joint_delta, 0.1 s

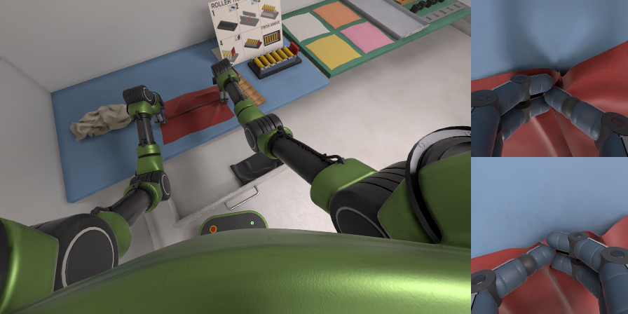R joints -16 46 45 -12 -54 -160, 765 -47 814, -2 0 -100, -100 1 2, 0, tips 0 -4 140, 12 6 143, -12 7 144. L joints 6 25 82 9 -69 167, 673 270 814, -3 0 -100, 99 -12 -3, 0, tips 0 4 141, 12 -6 144, -12 -5 144. Torso joints 561. Base. Head -9 66. Camera 94 -8 1544, 40 -6 -91, -15 -99 0

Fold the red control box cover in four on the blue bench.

R500497520502483496501t500518490i500484492m500483492 L500502512499487502500t500480487i500516492m500517491 B500500500
